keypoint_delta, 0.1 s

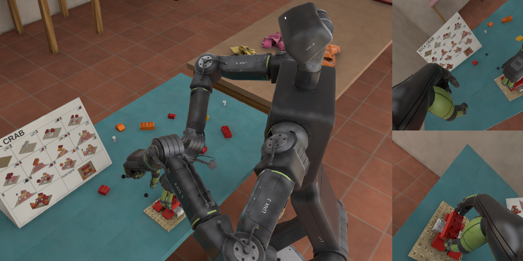R -35 1089 889, -1 100 1, -64 0 -76, 58, tips 16 10 125, 24 82 125, 7 82 126, -10 42 56, -22 41 51. L -112 829 746, 0 100 0, 75 0 -66, 22, tips 15 -21 124, 15 -73 125, 6 -44 74, -10 -40 66, -22 -40 59. Base. Camera 1164, 2 65 76, 100 -4 0

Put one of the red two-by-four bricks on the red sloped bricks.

R500508502491501487510500510t502533494i499484498m499482496r500500500l501500500 L500500500504499498497499504t500500500i500500500m500500501r500500500l500500500 B500500500
